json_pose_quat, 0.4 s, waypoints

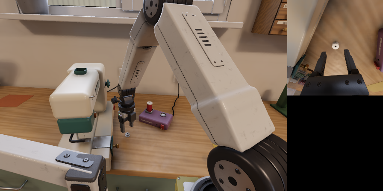R 483 244 912, 0 0 -100, 80 -60 0, 44. Camera -46 155 1348, 89 3 -46, 6 -100 3
{"arm": {"position": [0.483, 0.244, 0.912], "rotation": [0.001, 0.894, 0.447, 0.000], "gripper": 0.044}}

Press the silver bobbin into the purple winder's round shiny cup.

{"arm": {"position": [0.485, 0.243, 0.880]}}
